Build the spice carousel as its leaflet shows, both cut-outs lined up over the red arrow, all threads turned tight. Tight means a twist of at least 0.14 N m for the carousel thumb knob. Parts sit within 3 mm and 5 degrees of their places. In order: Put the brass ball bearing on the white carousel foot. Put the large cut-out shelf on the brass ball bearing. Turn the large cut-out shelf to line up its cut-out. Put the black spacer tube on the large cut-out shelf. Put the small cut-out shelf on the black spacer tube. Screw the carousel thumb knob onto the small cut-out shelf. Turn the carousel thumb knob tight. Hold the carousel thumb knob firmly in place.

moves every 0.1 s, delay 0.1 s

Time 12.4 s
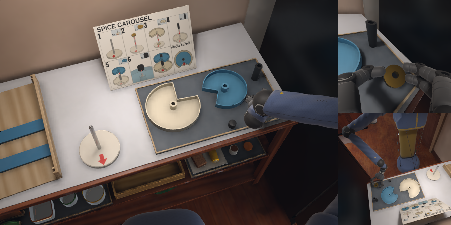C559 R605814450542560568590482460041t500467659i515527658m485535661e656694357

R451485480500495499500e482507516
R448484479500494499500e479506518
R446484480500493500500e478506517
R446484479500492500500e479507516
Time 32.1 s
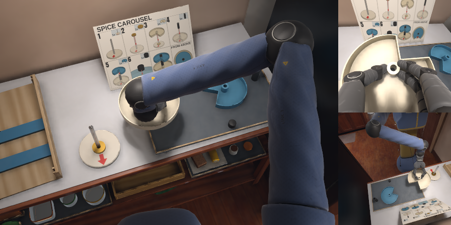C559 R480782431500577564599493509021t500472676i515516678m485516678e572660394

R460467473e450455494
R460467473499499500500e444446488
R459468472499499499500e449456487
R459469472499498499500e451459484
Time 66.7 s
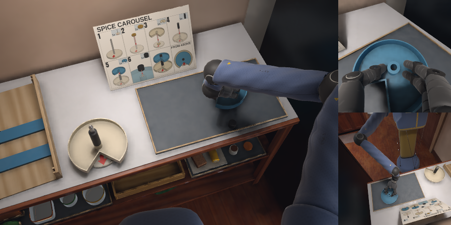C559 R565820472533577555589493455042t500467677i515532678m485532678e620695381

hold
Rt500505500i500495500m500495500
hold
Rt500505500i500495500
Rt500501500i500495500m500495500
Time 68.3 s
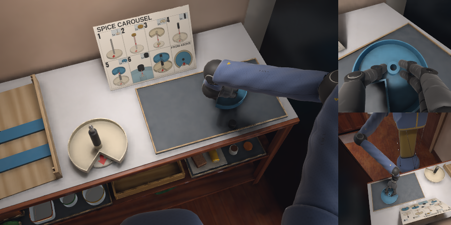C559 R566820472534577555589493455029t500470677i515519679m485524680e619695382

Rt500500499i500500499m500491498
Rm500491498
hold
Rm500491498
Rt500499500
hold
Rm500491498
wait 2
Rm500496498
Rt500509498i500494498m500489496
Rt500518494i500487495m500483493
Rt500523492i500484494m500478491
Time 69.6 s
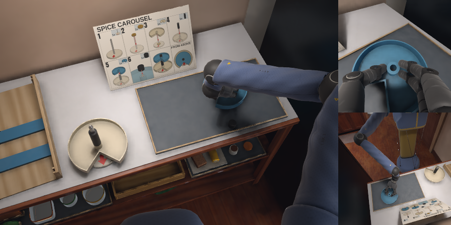C559 R566820473534576555589493456024t500471676i515517677m485518678e619695382

R498499498i500484494m500482493
R498497498i500484494m500482493
R498494498
R499490499t500518493i500486494m500483494
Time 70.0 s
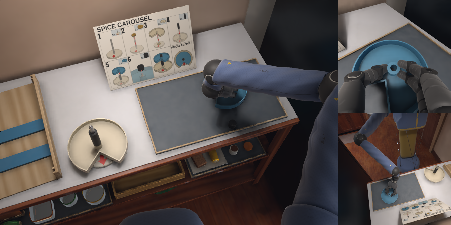C559 R565820472533577555589493456021t500473676i515516677m485517678e620694381

R500486499t500516494i500487495m500485495
R499483499t500514496i500489496m500487496
R499482498t500515495i500488496m500486495
R499483498t500517494i500486495m500484494
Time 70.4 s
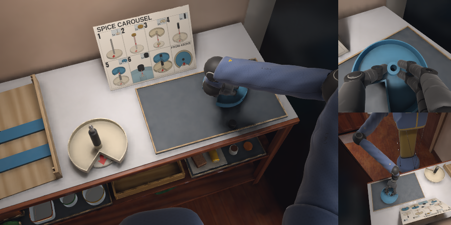C559 R565814472533577555589494455022t500472676i515516677m485517678e621692381

R499487499t500520493i500485494m500483493
R499492500t500521492i500484493m500482493
hold
hold
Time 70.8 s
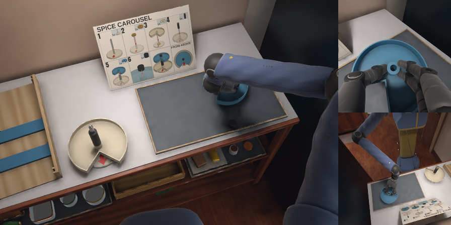C559 R565811472533577555589493455021t500472676i515516677m485516678e622690381

hold
R495491496
R489484493
R480478488500499500500
R472478483500497499500
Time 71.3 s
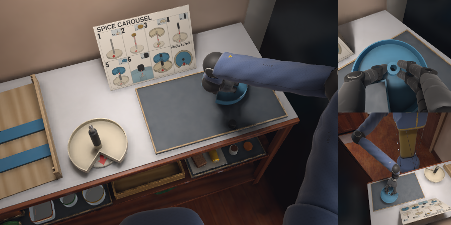C559 R563807471533577555589494456021t500472676i515516677m485517678e621688382

R464476479500494499500
R458476476500492499500
R456477474500490500500e488488505
R455478473500488500500
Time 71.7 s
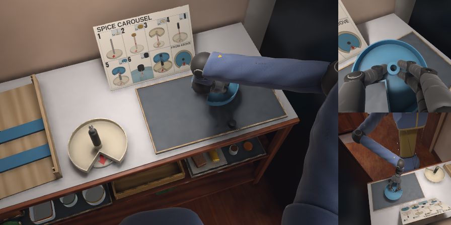C559 R547798462528576558593493464021t500472676i515516677m485516678e616683384

R455478473500487500500
R454479473500486499500
R454481473500485499500
R454481473500484500500
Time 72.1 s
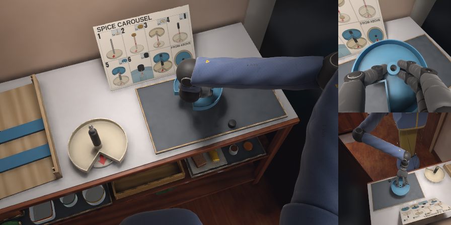C559 R531791453518576562598493480021t500472676i515516677m485516678e613680385

R455481473499484500500
R455481473499484500500e493491503
R455482473500483500500e494491503
R454481473500482500500
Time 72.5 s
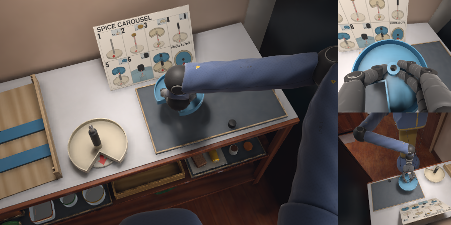C559 R509783441502577564599492506021t500472676i515516677m485516678e607675387

R455481473500482500500
R454481473500483500500
R455482473500483500500
R454482474500483500500
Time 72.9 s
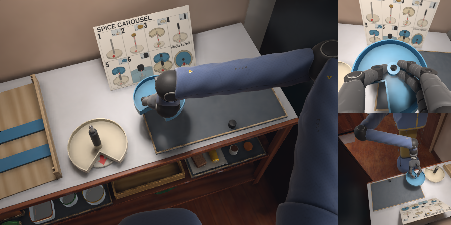C559 R490776431486576563595492531021t500472676i515516677m485516678e602672389

R454482474500483500500e491496502
R454483474500484500500e488494502
R453483473500484501500e486496504
R453484473499485501500e484497504
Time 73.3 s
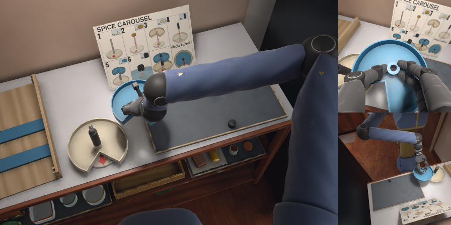C559 R470770420472577558585491552021t500472676i515516677m485517678e595669391

R453485473500486500500
R453487473500487500500
R453490473500489500500
R455493474500491500500
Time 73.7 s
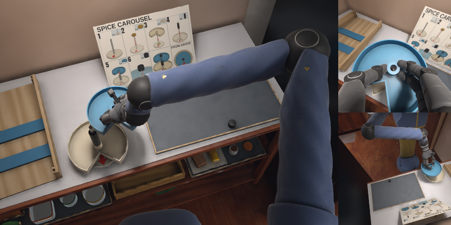C559 R450764409462577551573491568021t500472676i515516677m485517678e582667393

R460500477500493500500
R468505481500495501500
R479509487
R489510492
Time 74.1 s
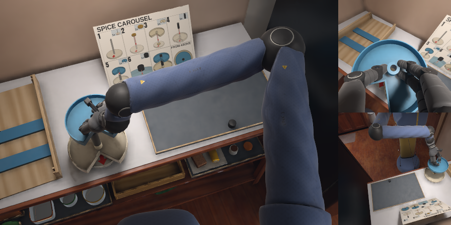C559 R435765401457577548567491574021t500472676i515516677m485517678e570670395

R496507496
hold
hold
hold
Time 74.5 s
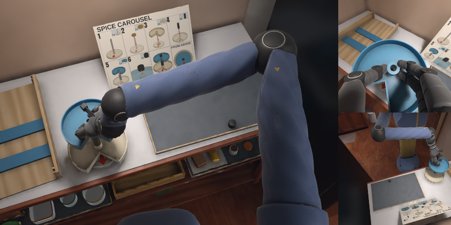C559 R433768400457577548567491574021t500472676i515516677m485517678e569672395

hold
hold
R499499499
hold
R499499498
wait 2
R497502502500500499500
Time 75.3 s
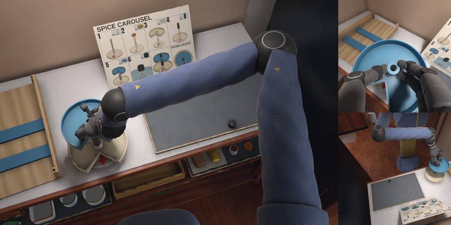C559 R433768400457577548567492574021t500472676i515516677m485517678e569672395

R496507505500501499500
R496511503500501499500
R498512501
R499510499e501507501
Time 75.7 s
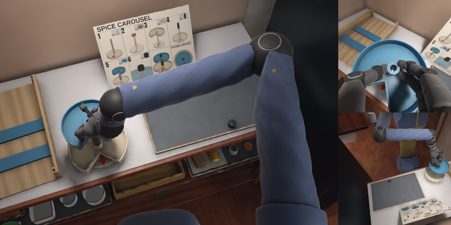C559 R432773402458577548567491574021t500472676i515516677m485517678e567675395

R500507499
hold
hold
R499499499
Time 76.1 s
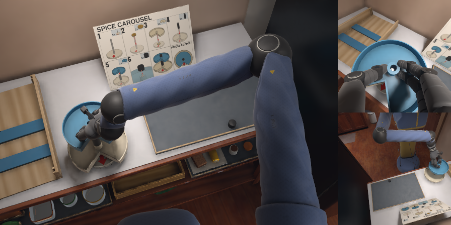C559 R432775402458577548567491574021t500472676i515516677m485517678e567676395

hold
R499500498
R499504498
R499509498501501501500i500483492m500483493
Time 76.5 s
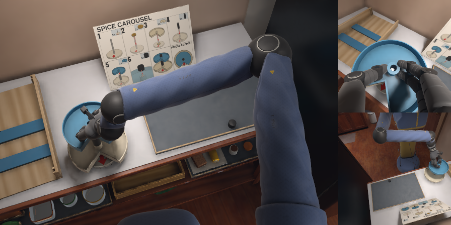C559 R432776402458577548567491574021t500473676i515516677m485517678e567676396

R500513499
R500515499
R499512499
R499508499
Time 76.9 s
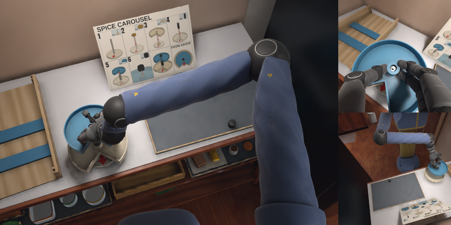C559 R433782402458577549568491573021t500472676i515516677m485516678e567681396

R499503499
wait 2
Rt500511497i500491497m500492497
R499498499t500499500i500499500m500499500
R499494499t500499500i500501500m500501500
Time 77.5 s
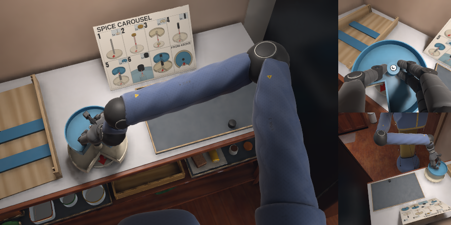C559 R433783402458576549568491573022t500472676i515516677m485517678e567682395

R499489498t500498500i500503500m500503500
R499483498t500498500i500504500m500504500
R499480498t500493500i500512500m500512499
R499481499t500493500i500512500m500513499
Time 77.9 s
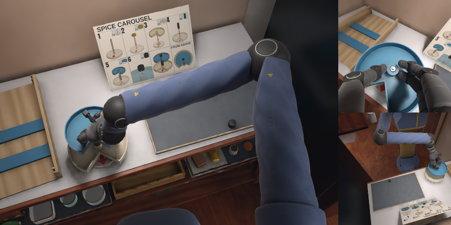C559 R433778402458576549568491573029t500468676i515520677m485520679e567678395

R499485499t500497500m500509499
R499491499t500502500m500504500
Rt500504500i500502500
R499499498i500501501
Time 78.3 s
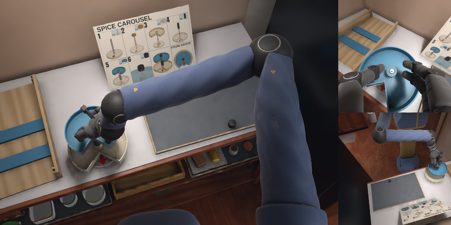C559 R433773402458576549568491573043t500465676i515530677m485531678e567675395

hold
R499500498
R499505498
R499512498
R500517498
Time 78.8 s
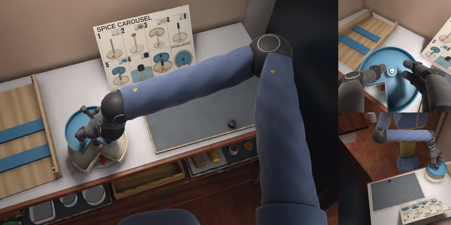C559 R433775401458576549568491573042t500467676i515531678m485531678e567677396

R500518498
R500514499
R499509498
R499504498
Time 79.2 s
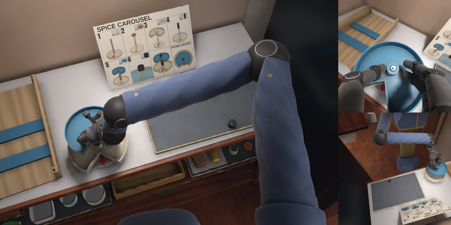C559 R433782401458576549568491573042t500467676i515531678m485531678e567682395

hold
hold
hold
Rt500504500i500494499m500496500
hold
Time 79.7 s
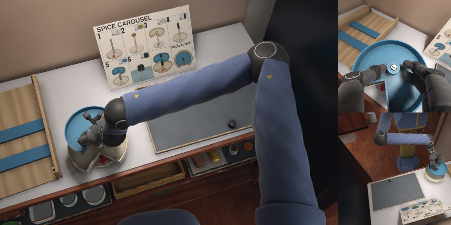C559 R433783401458576549568491573041t500467676i515531678m485531678e567683395

Rt500504500i500495500m500496500
Rt500504500i500496500m500496500
Rt500499500i500496500m500496500
Ri500495500m500496500
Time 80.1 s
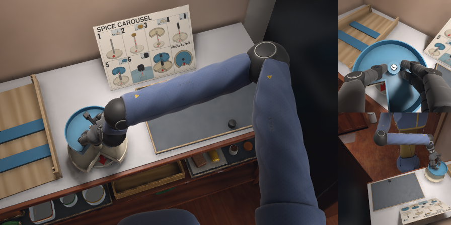C559 R433783401458576549568491573031t500471676i515524678m485525678e567683395

Ri500496500m500496500
Ri500496500m500496500
Ri500496500m500496500
Ri500496500m500496500
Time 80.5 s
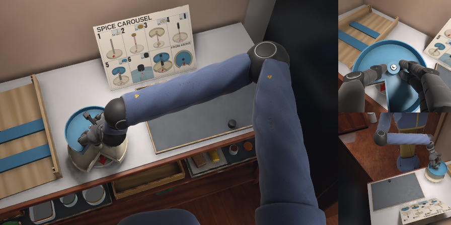C559 R433783401458576549568491573028t500469676i515519678m485521678e568683395

R499499499i500495500m500496500
Ri500501500m500496500
Rm500496500
Rm500499500
Rt500503499i500496499m500498499
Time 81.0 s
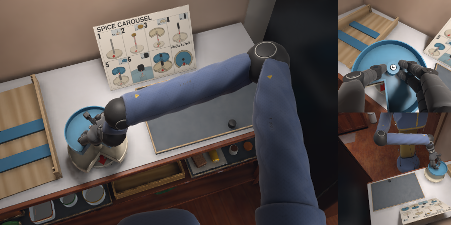C559 R433783401458576549568491573026t500469676i515519678m485517678e568683395

Rt500506498i500493498m500496498
Rt500504499i500494499m500497499
Rt500505499m500497499
Rm500496499
hold
R499499499500498500500t500505499i500495498
R499499499500495500500
R500498499500494500500
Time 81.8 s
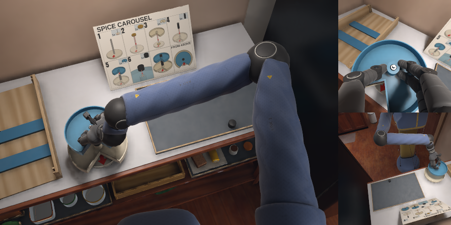C559 R433783401457576548567491573024t500470676i515517678m485517678e568683395

hold
hold
hold
Rt500503499i500498499m500498499
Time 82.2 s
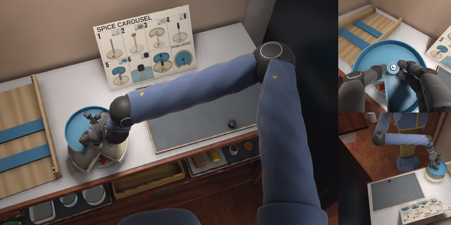C559 R433783401455576546563491577024t500470676i515517678m485517678e571683395

Rt500499500i500499500m500499500
Rt500498500i500501500m500502500
Rt500497500i500503500m500503500
Rt500496500i500504500m500504500
Rt500494500i500511500m500511500
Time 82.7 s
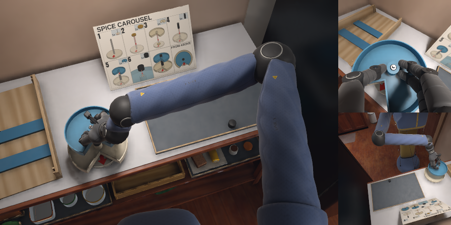C559 R433783401455576546563491577029t500468676i515519678m485519678e571683395

Rt500497500i500512500m500512500
Rt500501500
Rt500504500
Rt500503500
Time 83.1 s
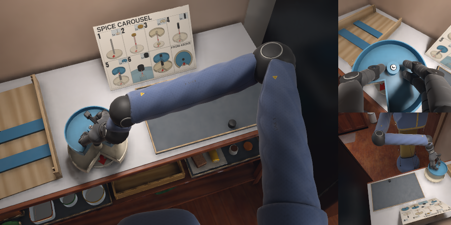C559 R433783401455576546563491577043t500466676i515531678m485531678e571683395

R499497499
R499493499
R499487498
R499481498
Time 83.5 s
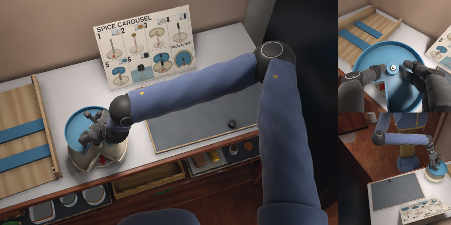C559 R433781401455576546563491577042t500467676i515532678m485531678e571682395

R499480498
R499483498
R499489499
R499494499
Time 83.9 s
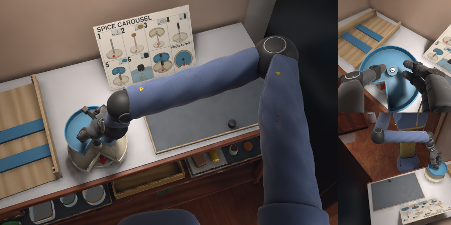C559 R433774401455576546563491577042t500467676i515532678m485531678e572677395

R499498499
hold
hold
R506496500e509497500
R515493502e519492498
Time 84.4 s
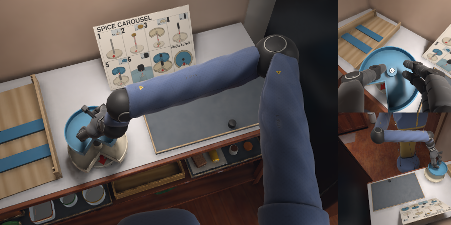C559 R434773402455576546563491577042t500467676i515532678m485531678e572675395

R527493504499501499500e529494497
R537496506e539497496
R545500508497503497500
R551501510496504496500
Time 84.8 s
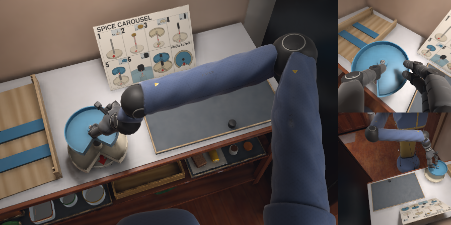C559 R449772404457578546565491576042t500467676i515532678m485531678e586672393

R552503510495505495500
R553504510495506495500
R553504509494506495500
R553505510493506494500e537491487
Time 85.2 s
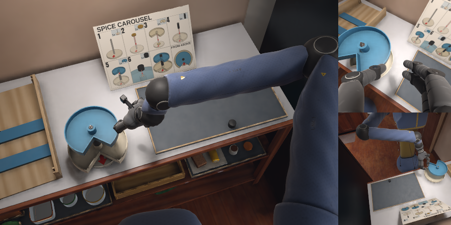C559 R472774409465584542570493571042t500467676i515532678m485531678e604671388

R553505511492507494500
R552505511492508494500
R553505511492508493500
R553505511492507493500
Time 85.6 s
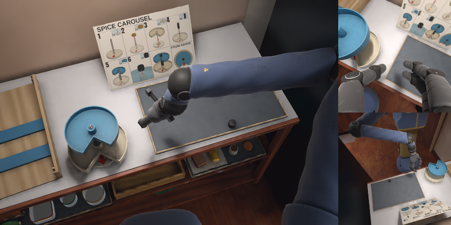C559 R495777413476590536577495564042t500467676i515532678m485531678e618668383

R552506511491508494500e528496486
R553507510491508494500e526495486
R553507511491508494500
R553508511491508495500
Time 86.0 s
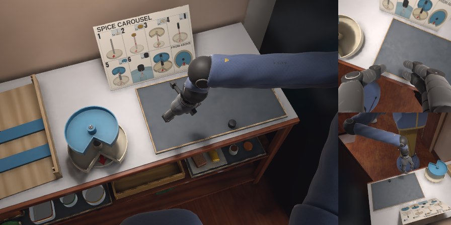C559 R518780418487596526583497556042t500467676i515532678m485531678e630666376

R552509511491507495500
R552510511491507495500
R551513510492507496500e518505488
R550515510492507496500e519506488
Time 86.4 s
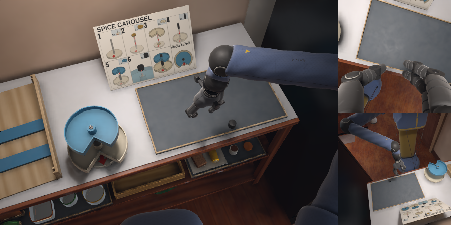C559 R538784422493599515588499548042t500467676i515532678m485531678e638667372

R550519510492506496500e515507490
R548523509493506497500
R543529508494505497500
R538532507495504498500
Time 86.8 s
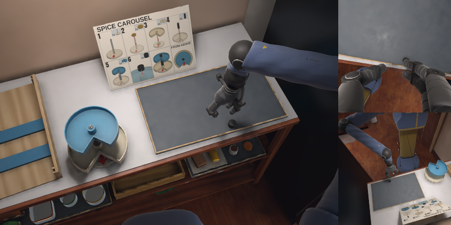C559 R561795426498600504592500540042t500467676i515532678m485531678e646672366

R527534505497503498500
R517532503498502499500
R508525501499501499500
R503518500
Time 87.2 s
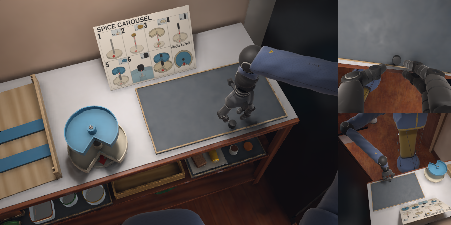C559 R570809428500600499593501537042t500467676i515532678m485531678e646679366

R500508499e498504501
Re499500502
hold
hold
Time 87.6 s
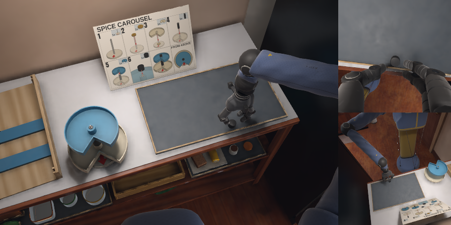C559 R570812428500600499593500537042t500467676i515532678m485531678e646679367

hold
hold
hold
R499498500
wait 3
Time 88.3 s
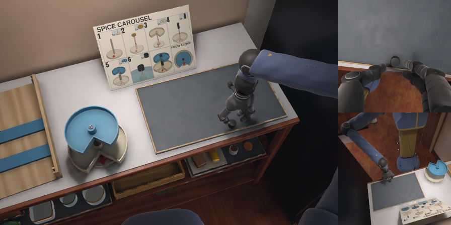C559 R570812428500600500593500537042t500467676i515532678m485531678e646679367

R498503499
R498509500
R498514501501500500500
R498516501
R499515500
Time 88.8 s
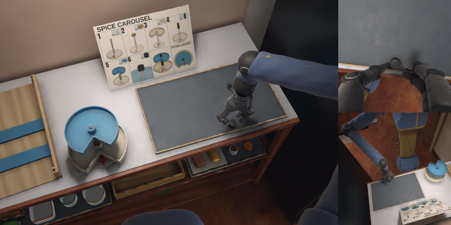C559 R570815429500600500593500537042t500467676i515532678m485531678e644681367

R499512500
R499509499
R499506499
hold
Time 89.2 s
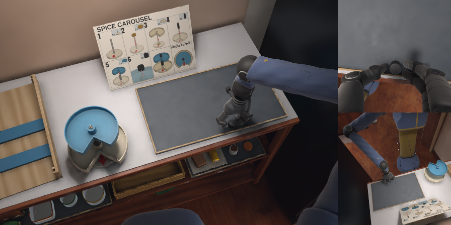C559 R570822429500600500593500537042t500467676i515532678m485531678e643685368

hold
hold
Rt500504501i500494500m500495500
hold
Rt500505500i500494500m500495500
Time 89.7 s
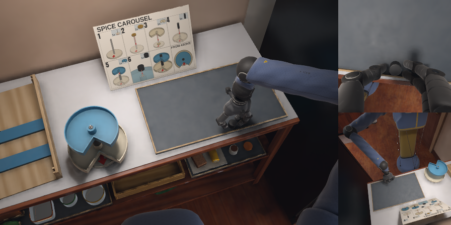C559 R570822429500600500593500537038t500469677i515529678m485529678e643685368

Rt500506500i500494500m500495500
Rt500506500i500494500m500495500
Rt500505500i500494500m500495500
Rt500501500i500498500m500499500
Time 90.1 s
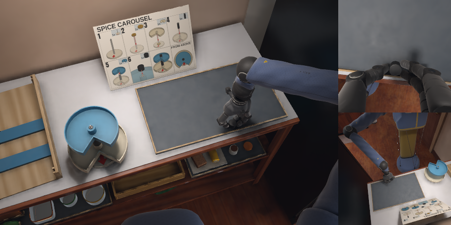C559 R570822429500600500593500537025t500475677i515522679m485524678e643685368

Rt500505498i500496498m500497499
Rt500509496i500493497m500494497
Rt500513495i500491497m500491497
Ri500491497
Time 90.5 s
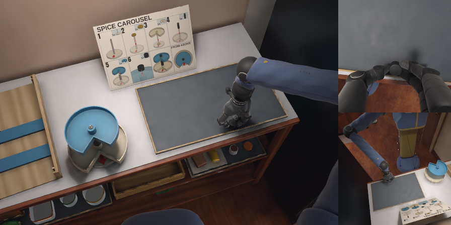C559 R570822429500600500593500537023t500476676i515521678m485523678e643685368

R499496499
R499493499
R499490499
R500487498
